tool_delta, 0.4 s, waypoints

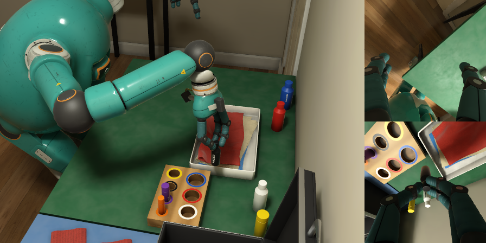R 82 702 813, 19 97 -14, 66 -2 75, 4, tips 0 -12 145, 12 9 146, -12 10 146. L 13 644 1500, 8 100 -2, 54 -6 -84, 126, tips 0 75 145, 12 -74 146, -12 -74 146. Base. Camera 847, 0 62 79, 100 0 0

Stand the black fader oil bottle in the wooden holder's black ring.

R554408500504501522496t500505498i500496498m500495498 L500500500t500501501i500500500m500500500
